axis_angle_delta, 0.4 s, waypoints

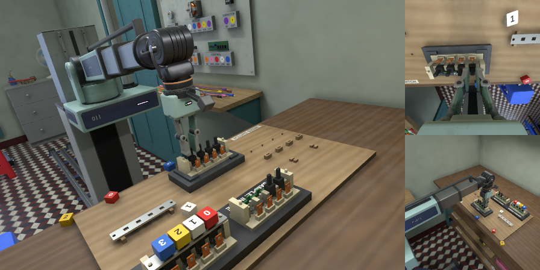R 717 -24 95, 0 0 -100, 0 -100 0, 13. Base. Camera 1196 -319 352, -76 53 -38, 62 77 -15

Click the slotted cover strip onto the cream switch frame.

position: 1.6 -4.7 2.3; rotation: 0.00 0.00 1.00 22.9; gripper: 3.8
base: 0.0 0.0 0.0
